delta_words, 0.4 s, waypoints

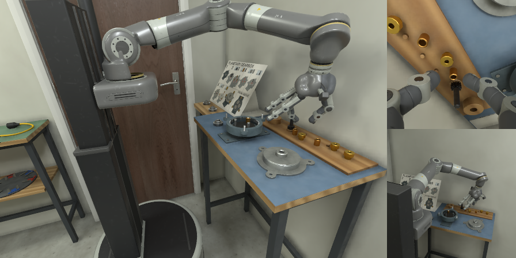R 389 270 639, 5 97 24, -96 -2 28, 31, tips 0 -28 176, 30 123 158, 0 26 178, -30 125 157. Camera 372, -3 41 91, 100 7 0

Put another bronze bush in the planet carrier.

R right 41 down 30 near 30 tipnear 2 ccw 10 close 1t500500500i500502498m500500500r500500500
